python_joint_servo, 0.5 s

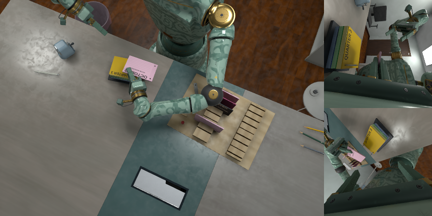R joints 86 65 -48 122 -89 103 -138, 415 -189 985, -12 62 -77, -28 -77 -57, 110. L joints 87 32 -82 81 -47 88 -43, 486 15 918, -54 -83 -12, -28 4 96, 4. Torso joints 183. Base. Camera 765 429 1991, -20 -17 -96, -59 81 -2
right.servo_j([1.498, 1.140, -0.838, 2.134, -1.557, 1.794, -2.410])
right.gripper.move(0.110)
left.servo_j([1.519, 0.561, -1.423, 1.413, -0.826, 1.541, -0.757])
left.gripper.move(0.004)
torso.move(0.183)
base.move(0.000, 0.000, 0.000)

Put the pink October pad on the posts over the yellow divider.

right.servo_j([1.497, 1.140, -0.837, 2.134, -1.556, 1.793, -2.410])
left.servo_j([1.419, 0.295, -1.407, 1.156, -0.752, 1.512, -0.725])
left.gripper.move(0.000)
